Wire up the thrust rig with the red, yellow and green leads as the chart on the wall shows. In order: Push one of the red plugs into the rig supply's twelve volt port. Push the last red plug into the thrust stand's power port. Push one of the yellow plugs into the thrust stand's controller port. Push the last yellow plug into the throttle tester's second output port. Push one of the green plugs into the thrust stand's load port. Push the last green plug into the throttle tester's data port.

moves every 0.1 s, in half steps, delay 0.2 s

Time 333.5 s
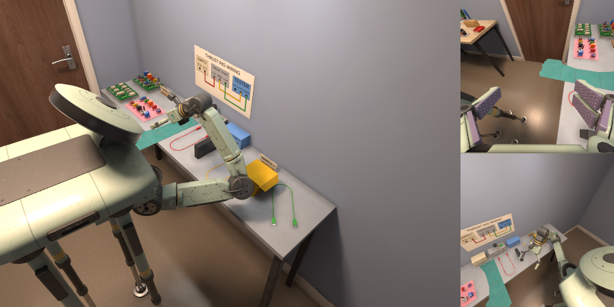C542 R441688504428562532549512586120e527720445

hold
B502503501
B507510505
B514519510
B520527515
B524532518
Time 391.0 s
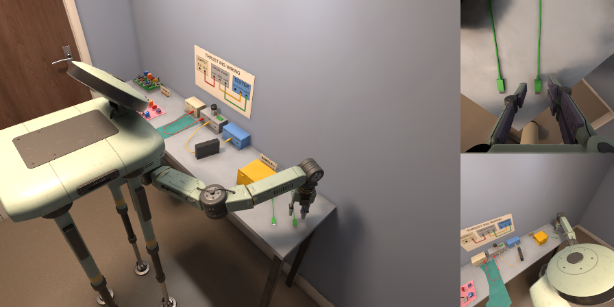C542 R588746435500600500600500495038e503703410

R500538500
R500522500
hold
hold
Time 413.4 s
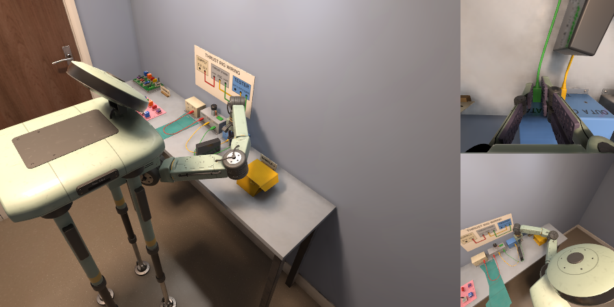C542 R522749545499600499429500571015e521702457

R503500503
R499500498
R497500497
hold
hold
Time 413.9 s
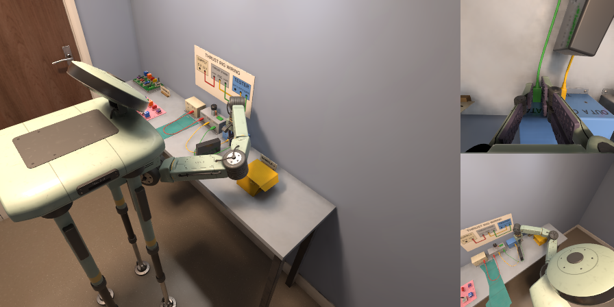C542 R522749545500600500430500571015e521702456

R500500500
hold
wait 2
R499500498500500500510
R499500498500500500508
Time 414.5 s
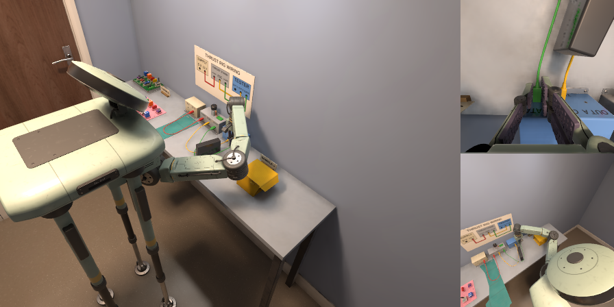C542 R522749545500600500430500571015e521702456

hold
hold
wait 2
R497470497500500500540
R496438493502500499540
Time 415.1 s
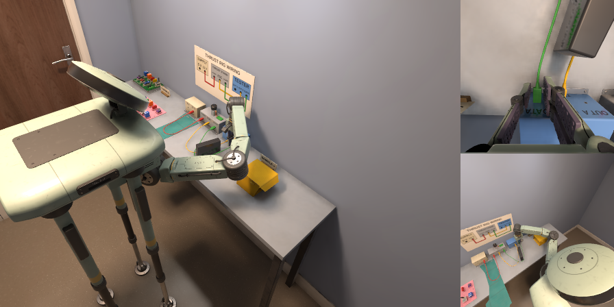C542 R521749545500600500430500571023e521702456

R503418485508500488540
R511416478516500479540
R512424464524500467540
R508438450528500459535
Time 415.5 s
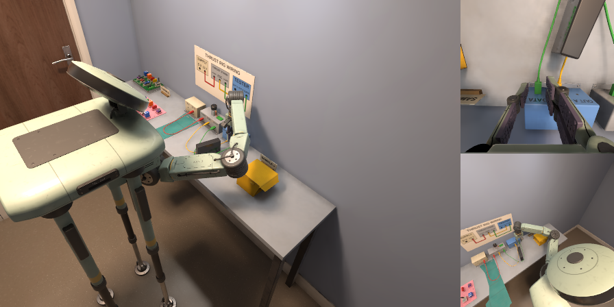C542 R522735543506600505430501571041e518694450

R501452432528500459500
R496462420522500464500
R492468415509502482500
R489472418494502499500
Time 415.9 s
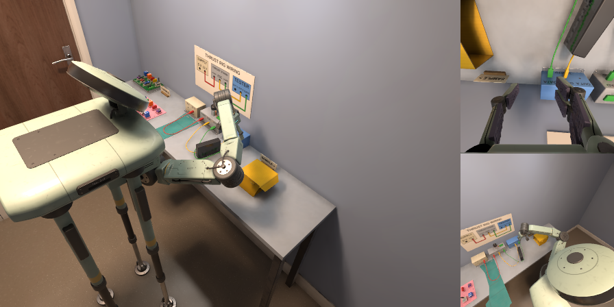C542 R523722530535590525431508572076e510693426

R489476431488502510500
R491480440486502514500
R494486455487500513500
R496490467489500509500e484482487
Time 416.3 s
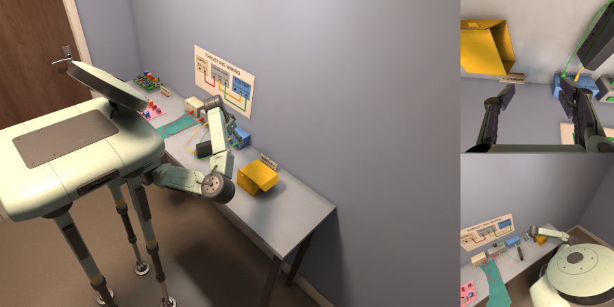C542 R521716515538590523432510572080e505693417

R497494484e486480493
Re493488498
hold
hold
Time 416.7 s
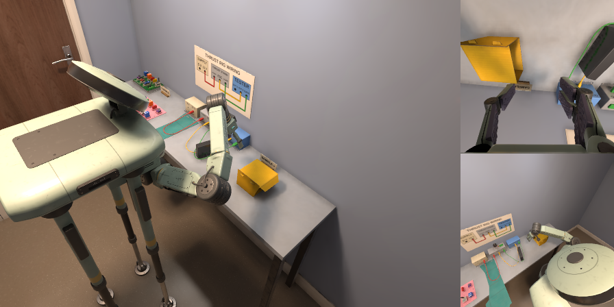C542 R519714507533593516431511572080e501690413

hold
hold
hold
hold
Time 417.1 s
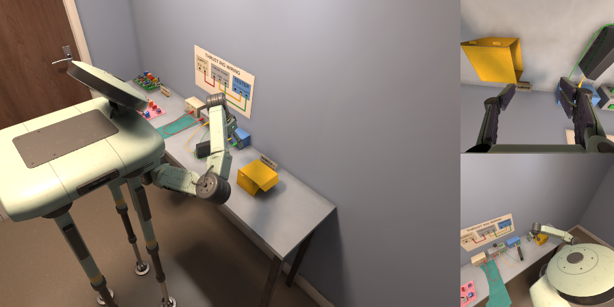C542 R519714507532593516431511572080e501690413

hold
hold
hold
hold
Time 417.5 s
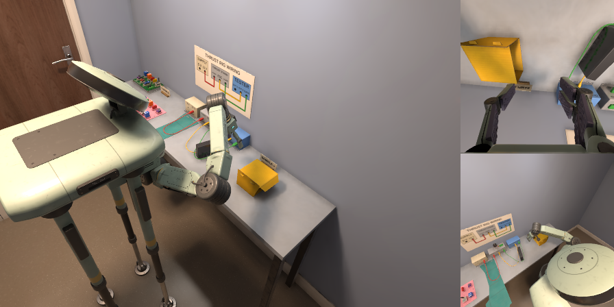C542 R519714508532593516431511572080e501690413

hold
hold
hold
hold
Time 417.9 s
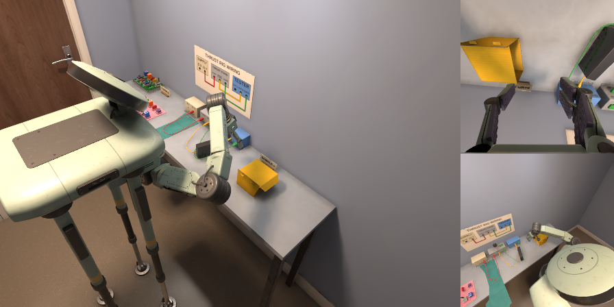C542 R519714508532593516431511572080e501690413

done
